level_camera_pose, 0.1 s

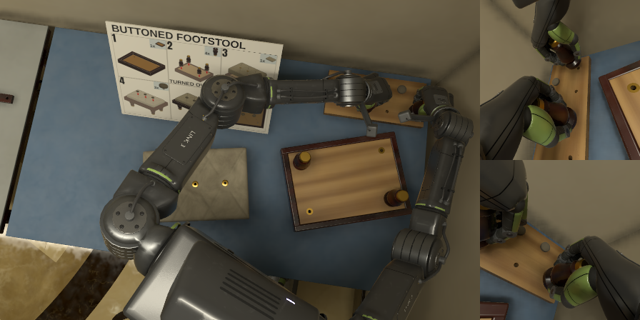R 482 1163 351, 1 100 -1, 17 1 98, 28, tips 16 26 124, 21 68 125, 3 71 125, -12 65 122, -27 66 110. L 345 1152 360, -1 100 1, -92 0 -39, 26, tips 15 -27 124, 22 -66 125, 4 -69 125, -12 -62 122, -27 -64 109. Base. Camera 1236, 0 98 18, 100 0 0
R620791338501600499517501598028t500500500i500500500m500500500r500500500l500500500 L586788340499600501408500461026t500500500i500500500m500500500r500500500l500500500 B500500500

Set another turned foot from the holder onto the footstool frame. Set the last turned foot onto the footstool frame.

R619787337501600500518500598014t501518495i499489497m501492498l500501500 L582785331501600501407501464011t501481494i499511496m501509497r500499500
